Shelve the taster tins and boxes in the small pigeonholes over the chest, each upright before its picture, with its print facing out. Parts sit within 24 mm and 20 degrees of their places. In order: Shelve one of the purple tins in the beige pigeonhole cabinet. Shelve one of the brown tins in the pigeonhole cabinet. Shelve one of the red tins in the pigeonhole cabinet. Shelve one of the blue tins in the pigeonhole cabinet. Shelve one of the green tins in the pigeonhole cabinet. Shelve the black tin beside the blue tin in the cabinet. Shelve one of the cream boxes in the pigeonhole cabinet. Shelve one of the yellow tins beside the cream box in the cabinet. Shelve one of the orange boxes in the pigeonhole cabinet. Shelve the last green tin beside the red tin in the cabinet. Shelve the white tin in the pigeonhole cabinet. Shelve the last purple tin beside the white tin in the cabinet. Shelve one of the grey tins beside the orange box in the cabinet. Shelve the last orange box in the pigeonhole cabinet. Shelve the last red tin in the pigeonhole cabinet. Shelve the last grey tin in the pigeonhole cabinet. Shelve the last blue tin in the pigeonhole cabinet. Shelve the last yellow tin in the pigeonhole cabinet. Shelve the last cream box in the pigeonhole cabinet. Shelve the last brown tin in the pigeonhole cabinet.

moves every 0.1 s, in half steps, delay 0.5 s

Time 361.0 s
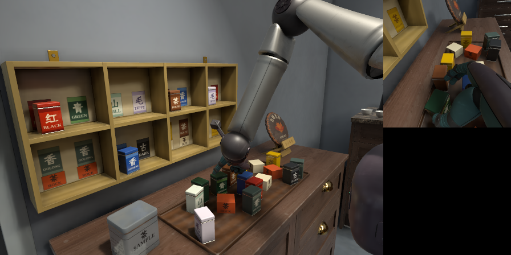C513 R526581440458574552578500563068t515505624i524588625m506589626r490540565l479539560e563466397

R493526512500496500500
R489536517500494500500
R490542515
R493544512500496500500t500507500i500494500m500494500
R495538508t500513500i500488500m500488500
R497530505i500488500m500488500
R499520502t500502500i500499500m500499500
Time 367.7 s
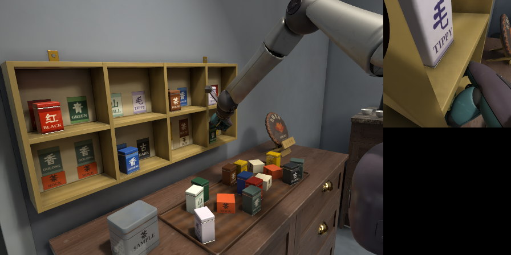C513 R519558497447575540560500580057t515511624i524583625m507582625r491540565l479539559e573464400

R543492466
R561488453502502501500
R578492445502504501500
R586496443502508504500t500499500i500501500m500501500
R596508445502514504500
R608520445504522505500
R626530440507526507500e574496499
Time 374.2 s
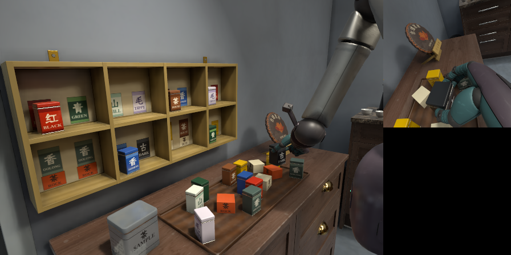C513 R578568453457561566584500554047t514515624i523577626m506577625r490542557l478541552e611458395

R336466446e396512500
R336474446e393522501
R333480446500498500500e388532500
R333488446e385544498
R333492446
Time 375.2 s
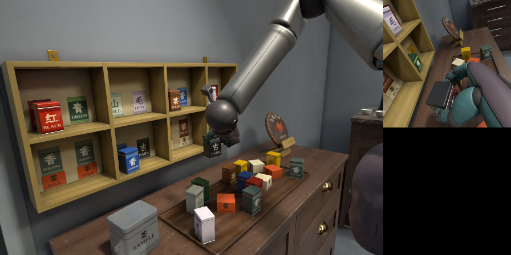C513 R514552433457562566584500555047t514515624i523577626m506577625r490543556l478542551e570457394

R436508478
R464504486499498502500
R483502494
hold
hold
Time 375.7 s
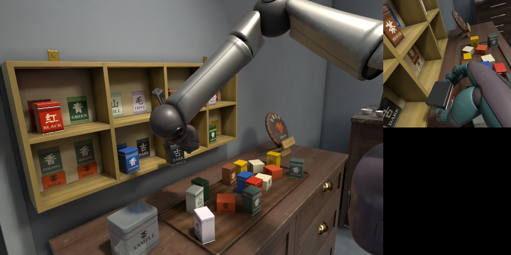C513 R483553423457562565583500555047t514515624i523577626m506577625r490543556l478542551e548467390

hold
hold
hold
hold
R506496502
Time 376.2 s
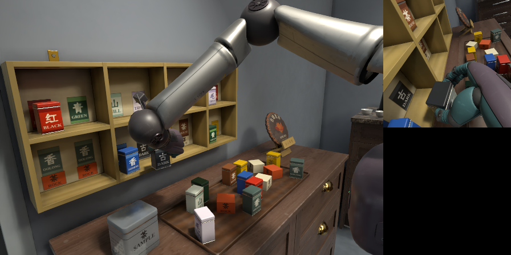C513 R474554420456562565583500556047t514515624i523577626m506577625r490543556l478542551e542471388

hold
hold
R504498500
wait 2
R497500508
R492502516
R481504533e493522507
R470506547
R464506557
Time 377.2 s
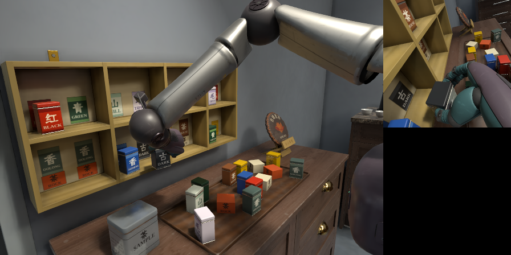C513 R474554420455562565583500556047t514515624i523577626m506577625r490543556l478542551e542471388

R463508559
R468506553
R475508543
R483506530
R490508515t501512499i500493499m500494499
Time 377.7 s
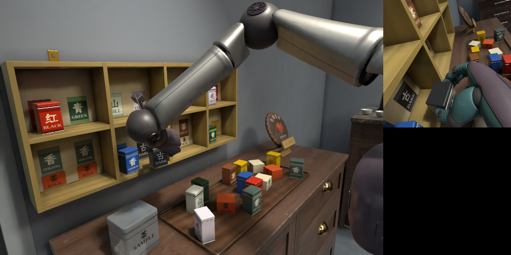C513 R471555426456562565583500556047t514515624i523577626m506577625r490543556l478542551e541473389

R497508505t500504500i500498500m500498500
R502508501t500499500i500501500m500501500
Rt500497500i500504500m500503500
Rt500496500i500505500m500505500
hold
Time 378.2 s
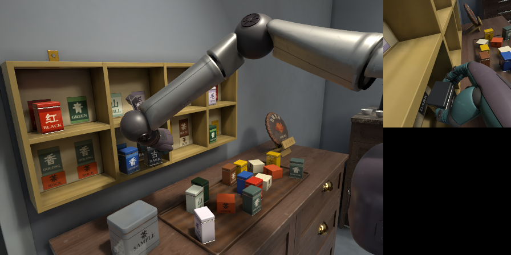C513 R465557435456562565583500556047t514515624i523577626m506577625r490543556l478542551e539478389

Ri500503500r500499502l500499501
Rt501499500r500497503l501498505
Rt501500500r500498506l500499503
R506498494r500499504l501498505
R511496486r500500503l500500503
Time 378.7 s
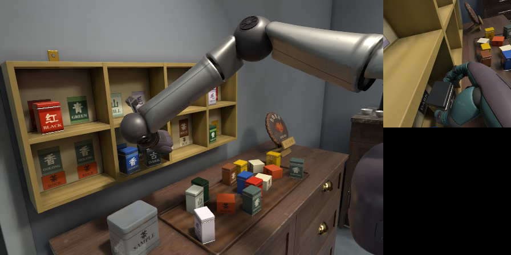C513 R464558435455562565583500556055t514511624i524581626m506581625r490543556l478542551e538480389

R525494468r500500502
R539490446r500500502l500500502
R556488438r500500502
R568492441500498500500r500500502
R586500462500496500500t500494500i500506500m500506500r500500502l501500501e544466516
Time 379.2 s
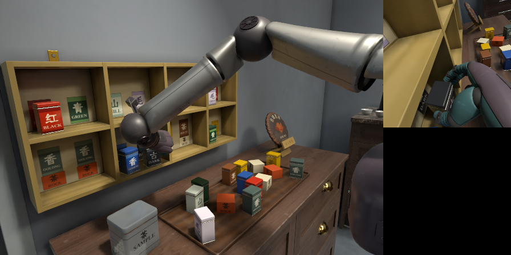C513 R464558435455562565583500556058t515510624i524583626m506583625r490540561l478540556e538480389

R604512485498494499500e559470526
R626520507498490499500r500500501
R649530519497488498500m500502500l500499501
R666534525497486498500
R676538529496484495500
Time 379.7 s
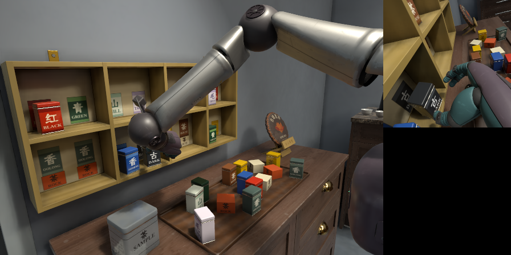C513 R473557425455562565582500557058t515510624i524584626m506583625r490540564l478540558e541474389

R681540532496484495500e618472527
R682542535496484495500
R682542537497484498500
R680542541497484498500
R679542542497484498500
